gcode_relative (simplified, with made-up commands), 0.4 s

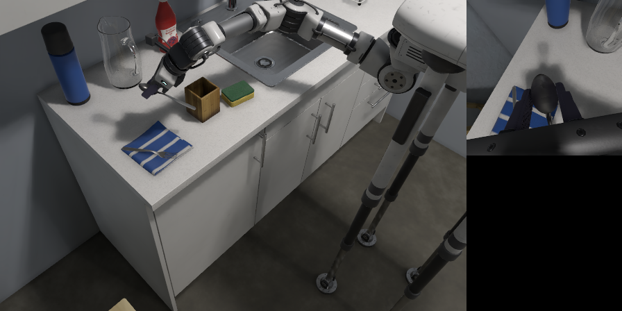R 697 564 157, 54 36 -76, 58 -82 2, 35. Camera -77 1026 909, 44 -47 -77, -71 -71 2

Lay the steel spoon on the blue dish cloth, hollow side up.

G91 G1 X-11.7 Y37.8 Z-79.2 A-6.8 B11.1 C-2.9 S25.5
